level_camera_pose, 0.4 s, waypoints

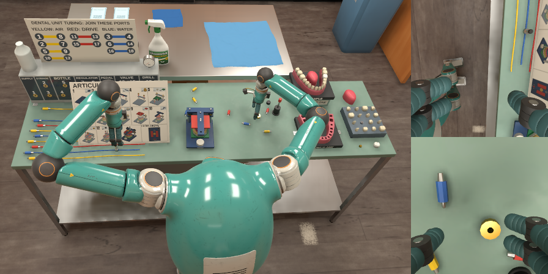R 327 1322 1144, 0 100 0, 14 1 99, 57, tips 0 -43 146, 12 32 147, -12 31 147. L -259 1078 787, 0 100 0, -4 0 100, 53, tips 0 36 145, 12 -34 147, -12 -35 147. Base. Camera 1387, 5 81 59, 100 -6 0
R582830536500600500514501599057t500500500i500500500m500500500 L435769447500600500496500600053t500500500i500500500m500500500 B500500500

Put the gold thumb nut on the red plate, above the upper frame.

R587833538500600500501500600036t500513500i500493500m500493499 L435769447501600501495499600053 B501500500
